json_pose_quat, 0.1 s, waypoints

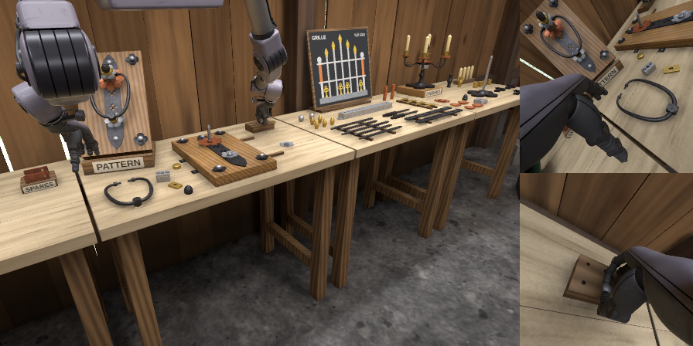R 483 -560 850, 6 0 -100, 97 -25 6, 6, tips 15 30 108, 22 58 110, 5 44 75, -11 40 66, -27 37 60. L 160 220 973, 0 0 -100, -88 48 0, 96, tips 15 12 123, 26 -105 124, 5 -106 125, -16 -106 122, -40 -102 103. Base. Camera -822 250 1323, 77 -47 -43, -53 -85 -3
{"right": {"position": [0.483, -0.560, 0.850], "rotation": [0.020, 0.789, 0.613, 0.024], "gripper": 0.006, "thumb": [0.015, 0.030, 0.108], "index": [0.022, 0.058, 0.110], "middle": [0.005, 0.044, 0.075], "ring": [-0.011, 0.040, 0.066], "little": [-0.027, 0.037, 0.060]}, "left": {"position": [0.160, 0.220, 0.973], "rotation": [0.001, -0.510, 0.860, 0.000], "gripper": 0.096, "thumb": [0.015, 0.012, 0.123], "index": [0.026, -0.105, 0.124], "middle": [0.005, -0.106, 0.125], "ring": [-0.016, -0.106, 0.122], "little": [-0.040, -0.102, 0.103]}, "base": [0.000, 0.000, 0.000]}

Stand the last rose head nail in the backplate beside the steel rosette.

{"right": {"position": [0.483, -0.559, 0.864], "rotation": [0.020, 0.790, 0.613, 0.024], "gripper": 0.000, "thumb": [0.017, 0.046, 0.102], "index": [0.021, 0.044, 0.101], "middle": [0.005, 0.044, 0.069], "ring": [-0.011, 0.040, 0.062], "little": [-0.027, 0.037, 0.056]}, "left": {"position": [0.160, 0.220, 0.974], "rotation": [0.001, -0.514, 0.858, 0.000]}}
